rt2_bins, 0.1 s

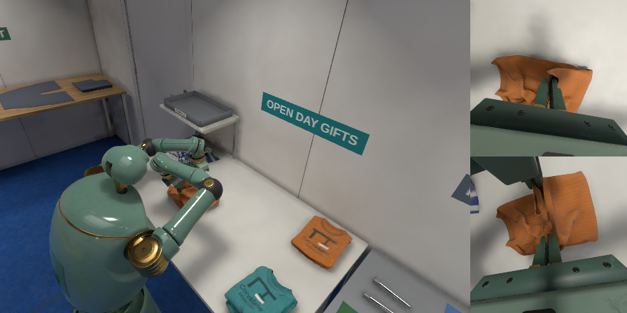R 453 116 106, 42 0 -91, -2 -100 -1, 4. L 571 117 107, 10 0 -99, 1 -100 0, 6. Base. Camera -35 -799 997, 56 61 -56, 76 -65 5

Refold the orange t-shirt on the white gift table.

0 128 128 128 128 128 128 252 128 128 128 128 128 128 238 128 141 128
